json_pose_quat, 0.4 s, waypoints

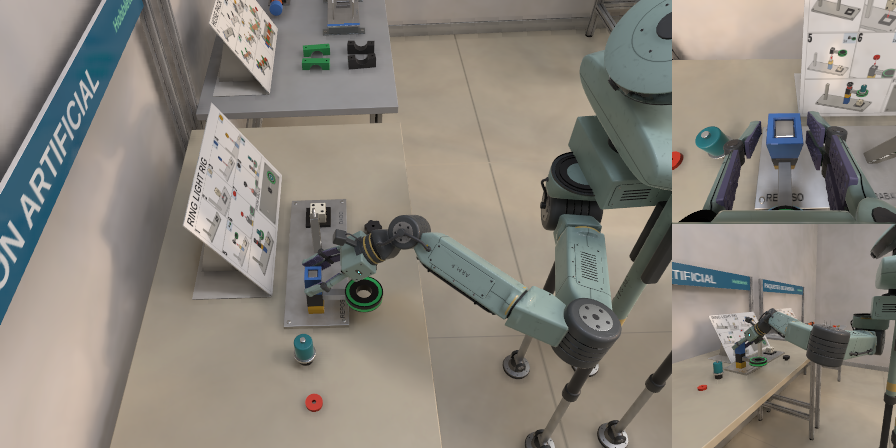R 806 99 979, 81 -5 -58, -7 -100 -1, 57. Camera 759 851 1979, -1 -67 -74, -100 6 -4
{"arm": {"position": [0.806, 0.099, 0.979], "rotation": [0.012, 0.888, -0.031, 0.459], "gripper": 0.057}}

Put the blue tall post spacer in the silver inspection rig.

{"arm": {"position": [0.808, 0.099, 0.976], "gripper": 0.017}}
